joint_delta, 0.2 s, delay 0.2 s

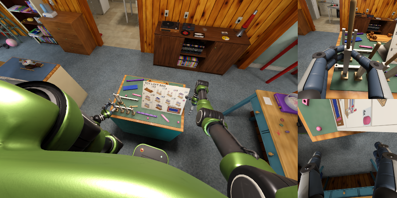R joints 0 39 36 0 -115 0, 600 -221 165, 0 0 -100, 100 0 0, 126, tips 0 -75 146, 12 74 147, -12 74 147. L joints 70 -4 72 72 -100 -15, 407 466 171, 95 9 -29, 9 -100 0, 11, tips 0 15 145, 12 -14 146, -12 -14 147. Torso joints 816. Base. Camera 97 20 1024, 47 15 -87, 30 -96 0

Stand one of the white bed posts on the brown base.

R509482538508505508489t500510500i500490500m500490500 L504487549506484536489t500491497i500507497m500508497
